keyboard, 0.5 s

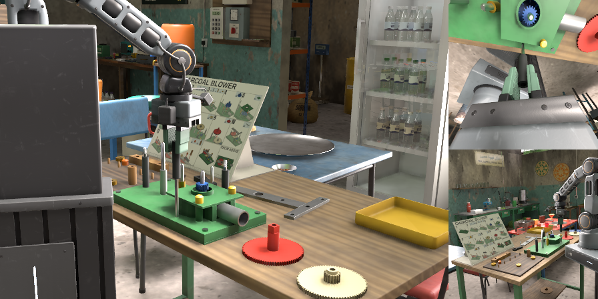R -101 286 1182, 0 100 -1, 89 0 -45, 16. Base. Camera 474, 0 24 97, 100 -1 0

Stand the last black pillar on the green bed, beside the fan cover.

> f6 x5
